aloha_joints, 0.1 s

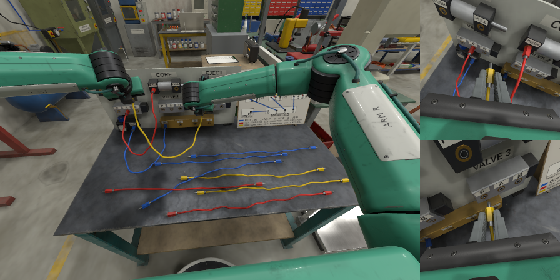R joints 106 13 -113 88 -120 74 -80, 741 -41 974, 68 -21 -71, -29 -96 0, 15. L joints 122 42 -116 109 -115 71 -93, 685 236 1078, 69 18 -71, 25 -97 1, 15. Torso joints 570. Base. Head -6 44. Camera 137 -7 1364, 71 -7 -70, -10 -100 0
[2.133, 0.733, -2.029, 1.902, -2.005, 1.245, -1.629, 0.13, 1.855, 0.226, -1.975, 1.532, -2.090, 1.300, -1.398, 0.13, 0.570, 0.000, 0.000, 0.000, -0.099, 0.768]

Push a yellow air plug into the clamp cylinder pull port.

[2.111, 0.813, -2.033, 1.849, -1.999, 1.113, -1.829, 0.00, 1.830, 0.153, -1.958, 1.487, -2.106, 1.235, -1.465, 0.00, 0.570, 0.000, 0.000, 0.000, -0.099, 0.768]
